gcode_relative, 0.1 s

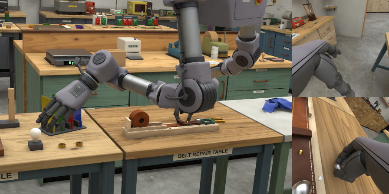R 395 -476 15, 0 0 -100, 94 33 0, 17, tips 14 30 124, 22 61 126, 5 62 125, -12 43 55, -28 40 51. L 328 412 248, 48 9 -87, 17 -98 0, 96, tips 15 12 123, 26 -105 124, 5 -106 125, -16 -106 122, -40 -102 103. Base. Camera -661 1327 682, 56 -79 -26, -80 -59 6

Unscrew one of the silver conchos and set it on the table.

T1 G91 G1 X0.0 Y0.0 Z0.0 A0.0 B0.0 C0.0 S1.6
T1 M100 (thumb) -0.6 -4.4 1.6
T1 M100 (index) 0.0 2.4 1.4
T1 M100 (middle) 0.0 1.6 0.6
